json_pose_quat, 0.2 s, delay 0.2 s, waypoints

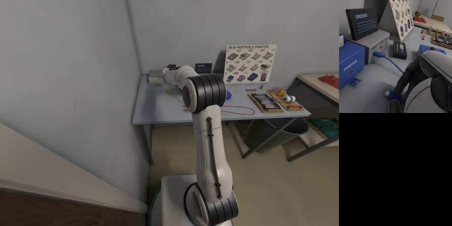R 783 -35 6, 41 -11 -90, 7 -99 15, 3, tips 24 50 154, 25 86 156, 9 62 105, -14 57 94, -30 55 84. Base. Camera 21 153 562, 68 -4 -73, -5 -100 0
{"arm": {"position": [0.783, -0.035, 0.006], "rotation": [0.067, 0.975, 0.048, 0.207], "gripper": 0.003, "thumb": [0.024, 0.050, 0.154], "index": [0.025, 0.086, 0.156], "middle": [0.009, 0.062, 0.105], "ring": [-0.014, 0.057, 0.094], "little": [-0.030, 0.055, 0.084]}, "base": [0.000, 0.000, 0.000]}

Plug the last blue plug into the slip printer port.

{"arm": {"position": [0.783, -0.037, 0.004], "rotation": [0.069, 0.974, 0.049, 0.209], "gripper": 0.000, "thumb": [0.025, 0.056, 0.152], "index": [0.026, 0.079, 0.154], "middle": [0.009, 0.061, 0.101], "ring": [-0.014, 0.057, 0.090], "little": [-0.029, 0.057, 0.081]}}
